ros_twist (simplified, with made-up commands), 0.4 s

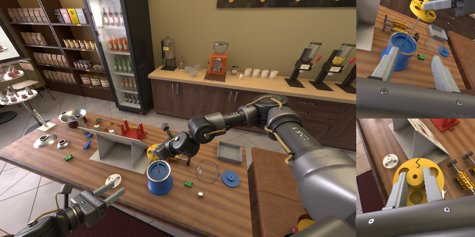R 570 -69 310, 62 44 -64, 58 -81 0, 26. L 441 108 302, 55 -76 -34, -72 -64 26, 56. Base. Camera 132 -27 816, 75 -25 -61, -32 -95 0

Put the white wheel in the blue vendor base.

right_twist: {linear: {x: 0.019, y: -0.162, z: 0.047}, angular: {x: 0.01, y: -0.01, z: -0.43}}
right_gripper: {position: 0.000}
left_twist: {linear: {x: 0.136, y: 0.052, z: -0.100}, angular: {x: 0.22, y: 0.18, z: 0.62}}
left_gripper: {position: 0.056}
cmd_vel: {linear: {x: 0.000, y: 0.000}, angular: {z: 0.000}}
